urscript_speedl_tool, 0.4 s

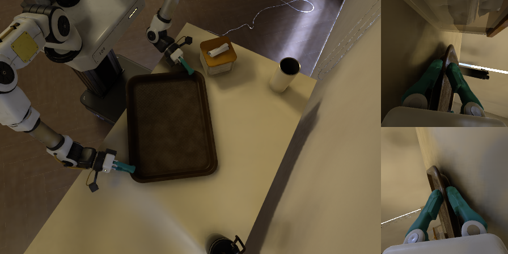R -206 849 154, 91 37 -19, -38 92 -5, 5. L -3 849 540, 67 31 -67, 4 -92 -39, 6. Camera 879, 0 94 34, 100 0 0

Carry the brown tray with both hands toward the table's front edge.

speedl(in_tool([0.000, 0.001, -0.001, 0.02, -0.01, 0.01]), a=5) # right
rq_move(254) # right
speedl(in_tool([-0.001, -0.002, 0.001, 0.00, 0.00, 0.00]), a=5) # left
rq_move(254) # left
